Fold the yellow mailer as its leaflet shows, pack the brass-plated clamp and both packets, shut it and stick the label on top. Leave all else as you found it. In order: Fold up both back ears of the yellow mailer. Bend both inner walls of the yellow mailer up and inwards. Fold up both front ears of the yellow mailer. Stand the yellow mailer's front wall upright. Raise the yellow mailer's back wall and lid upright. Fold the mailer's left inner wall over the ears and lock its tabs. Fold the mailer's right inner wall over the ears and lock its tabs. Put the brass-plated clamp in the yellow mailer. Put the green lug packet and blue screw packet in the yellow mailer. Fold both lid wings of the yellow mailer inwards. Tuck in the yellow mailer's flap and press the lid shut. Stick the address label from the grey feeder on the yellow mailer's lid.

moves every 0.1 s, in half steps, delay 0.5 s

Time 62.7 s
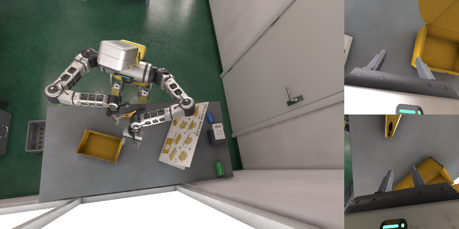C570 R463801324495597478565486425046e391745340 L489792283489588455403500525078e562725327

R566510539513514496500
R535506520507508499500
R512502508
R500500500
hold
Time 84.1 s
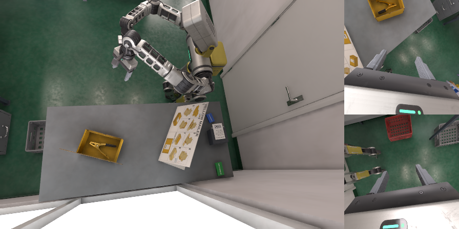C570 R476774429505595468401499483073e512739507 L474713360475595481430495571078e547689343

B500500573
B500500569
B500500561
L499500502 B500500551
L498500504 B500500538
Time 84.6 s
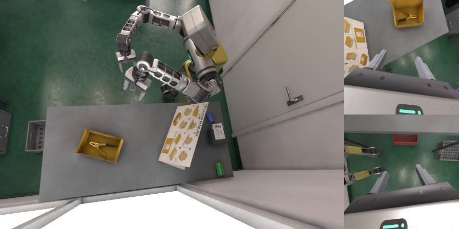C570 R478775399512595470408499461073e496739485 L492713332480595476415495553078e566689334

B500500524
R499500502 B499500511
R498500504 L496500503 B490500511
B476500523
L506498501 B461499540
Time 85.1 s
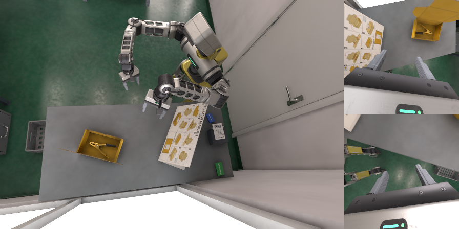C570 R487775372519595474419499441073e484739459 L516713310486595472405495532078e589689328

R509496500 B449498552
R505498498 L506496501 B443497559
B442496560
B447497555
B457498545
